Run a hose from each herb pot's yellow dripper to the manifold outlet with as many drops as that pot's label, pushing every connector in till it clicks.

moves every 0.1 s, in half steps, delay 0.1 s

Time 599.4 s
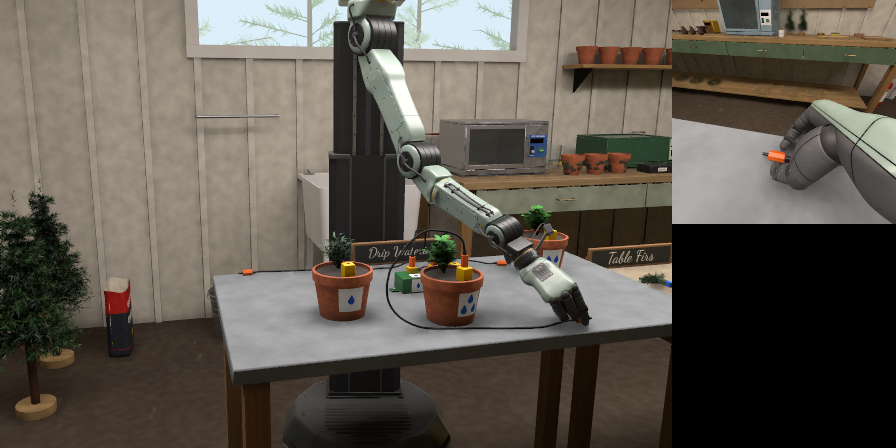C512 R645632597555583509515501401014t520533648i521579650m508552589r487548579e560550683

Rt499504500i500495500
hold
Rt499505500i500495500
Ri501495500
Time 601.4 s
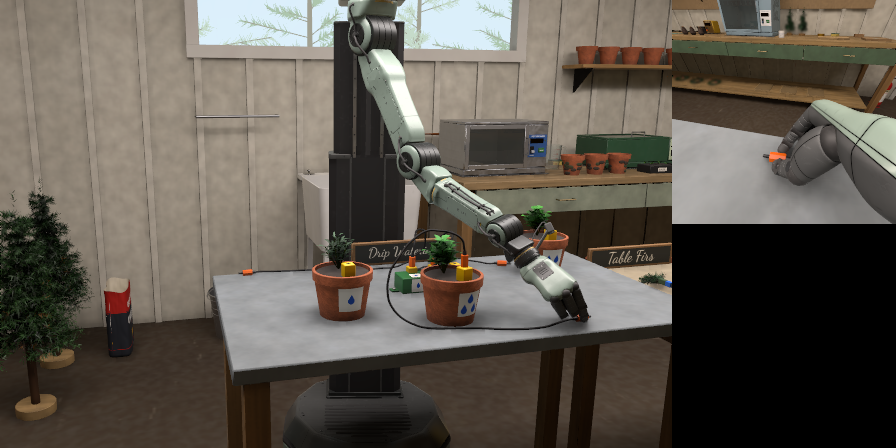C512 R646631597555583509515501401003t520539648i522570650m508553577r487550569e559550683

R498482502t502511497m500501499r500502499
R498474502
R498468504498500502500
R495452512495496508500
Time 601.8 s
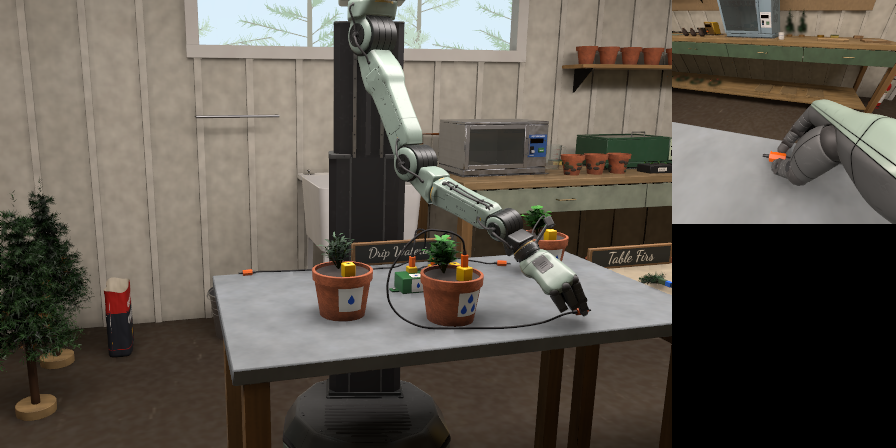C512 R645627597555583509515501401003t520539648i522570650m508554576r487552568e558552686

R493438519493494514500
R488430529489492519500t502513496i502487496
R483430539484490525500t502517495i503484494
R478434547482488527500t502520494i503481493
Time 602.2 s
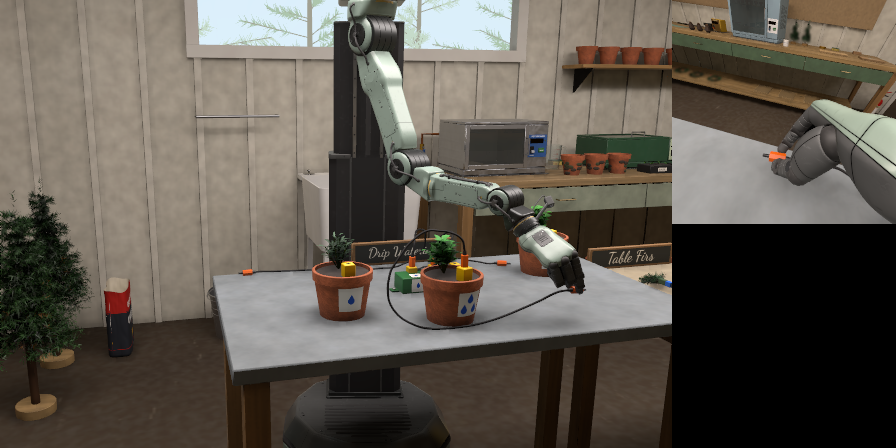C512 R643613602544590505520495402003t521539648i522570650m508554576r487552568e554556693

R476440550482488529500t502522492i503479491
R472446556482488531500t503524491i504476490
R471450560482488531500
R469456562482488531500
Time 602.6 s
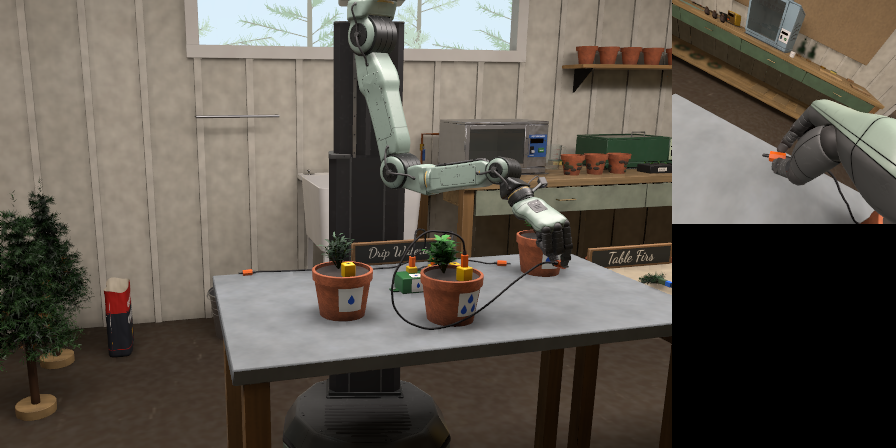C512 R636601613524597494530487406002t521541648i526569650m508554576r487552568e549560703

R467460564482488531500i498476489
R465466566482486533500
R465470568482486533500t502514495i495488495
R465472570482488531500i492492496
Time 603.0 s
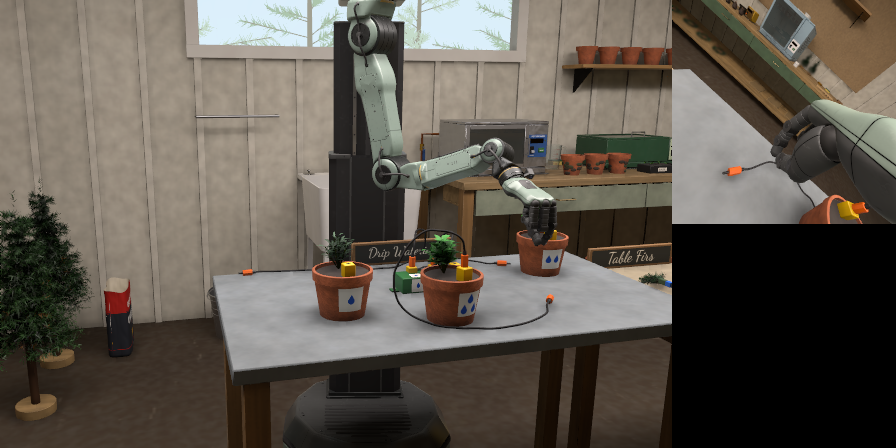C512 R627592627503598480542481411000t519551645i533556646m508554576r487552568e544562713

R463474569482488531500t501491504i491511504m499498514r500496512
R461478569482488533500t505495504i498506503
R459482571482488533500t506498504i499504503
R470490552486492523500t502502501i500498501
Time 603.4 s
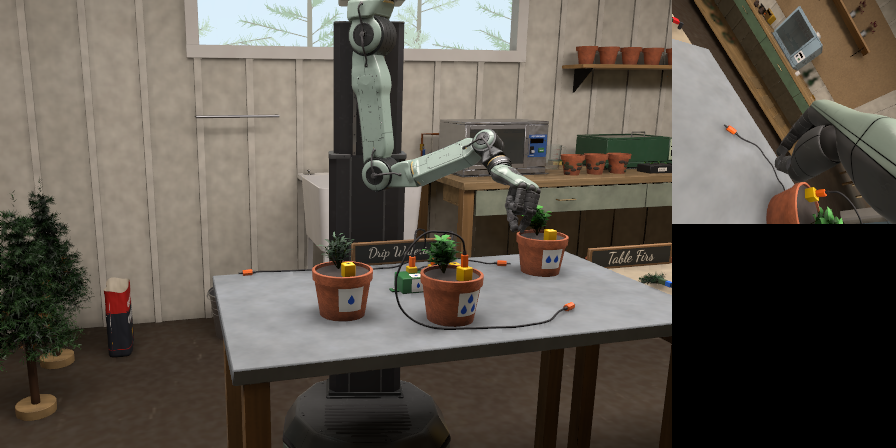C512 R618586641484592465554479418000t519546648i522566650m508552588r487548578e536564721

R488496521495496512500t500505500i500496500
R500500502t501510497i502490497m500500498r500501499
Rt502520493i503480492m500500496r500500497
Rt502515495i503485495r500500496
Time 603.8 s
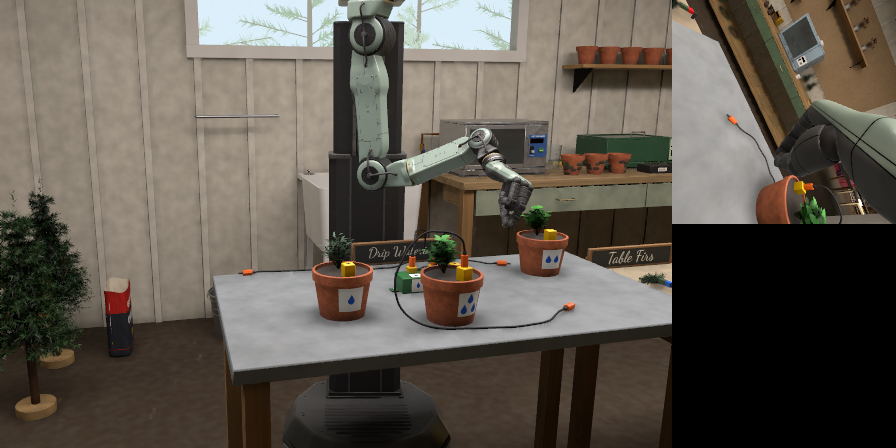C512 R615585645478589461558480421000t519549649i522563650m508552589r487549579e532564724

Rt501507498i501494498m501500496
Rt501503499i501497499m501500497r500500497
R504500496502500498500t501499499i500502500m500500499r500500499
R511500489506500494500t500491499i498513501m500500503r500500502
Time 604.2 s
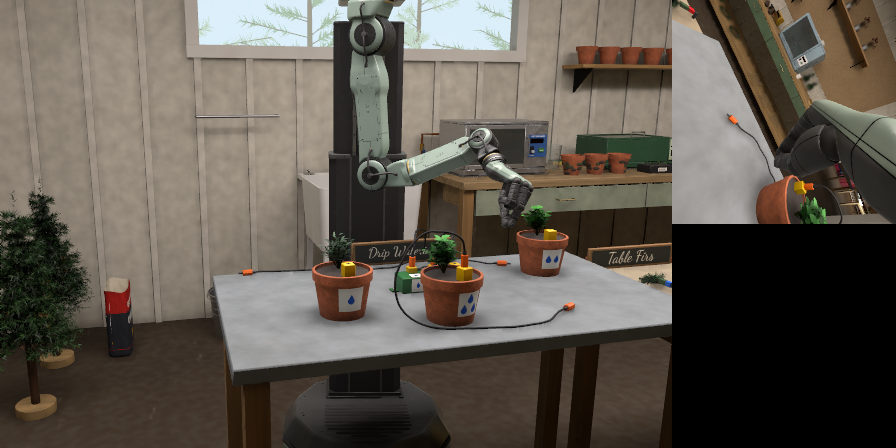C512 R615585645478589461558480421000t519547649i523561650m508553584r487548575e532564723

R520502479511498489500t500486499i497522502m500500506r500500505
R526506474517498483500t500486500i498518500m500500505r500500505
R531510466522498480500i499509499
R535512461524496476500t500497500
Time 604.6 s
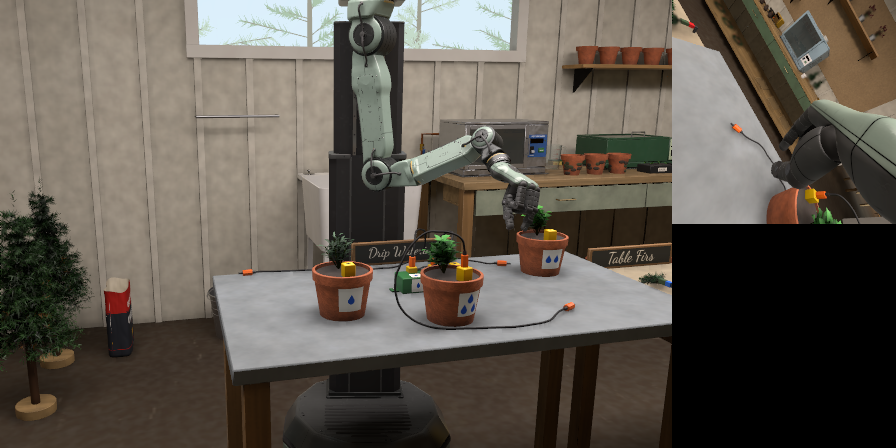C512 R620586641487595471557483419013t519533648i521580651m508552589r487548579e536564721

R533518456524496476500
R531522456524496476500
R529526458524496476500
R527532460526498476500
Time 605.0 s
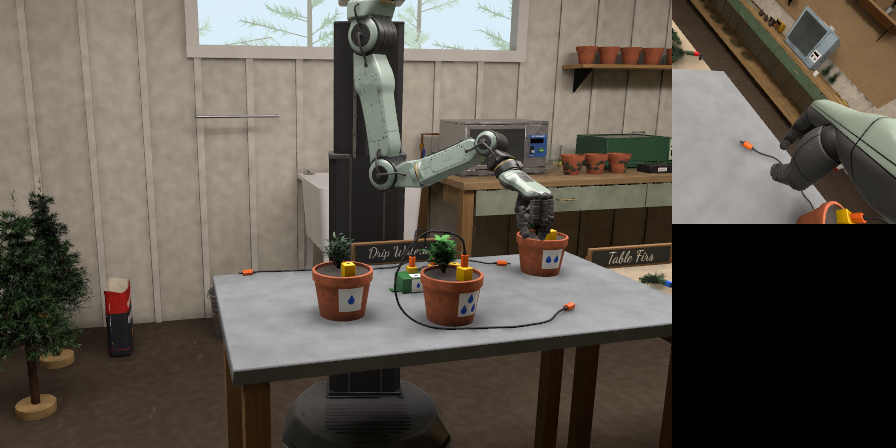C512 R628591632504599489557488418015t519532648i521580650m508552590r487548580e541563715

R523536460526498474500
R521538457524496474500
R517540459524496476500t500501500
R515542461524498476500
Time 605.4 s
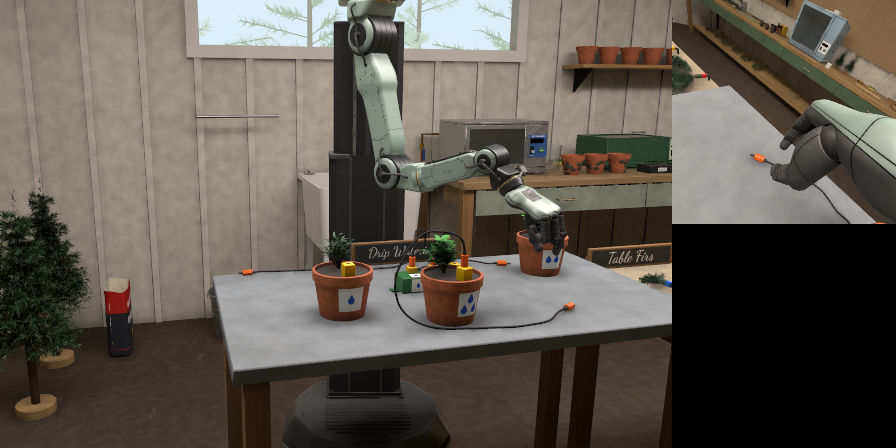C512 R635598624522597509557494418015t519532648i521580650m508552590r487548580e545561707

R513548463524498474500
R509552465524498476500
R505552464524498478500
R503554466522498480500
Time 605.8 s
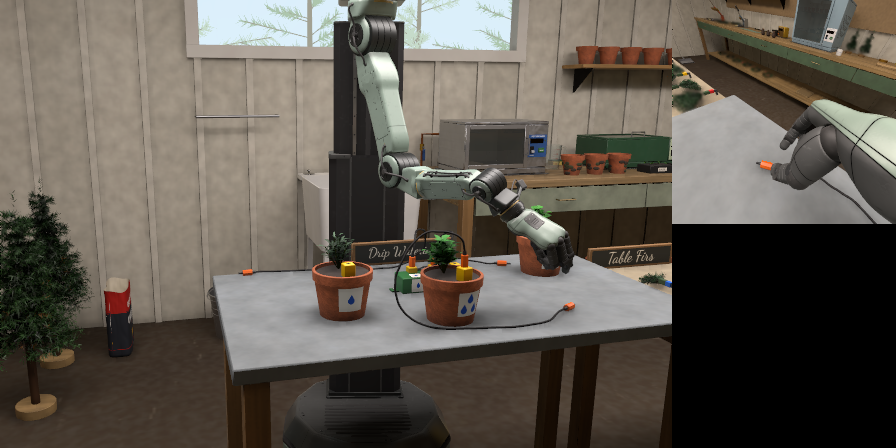C512 R638608617539588527558499419014t519533648i521580650m508552590r487548580e547558697

R500552472515498485500
R498544480509500489500
R497530488
R498520494
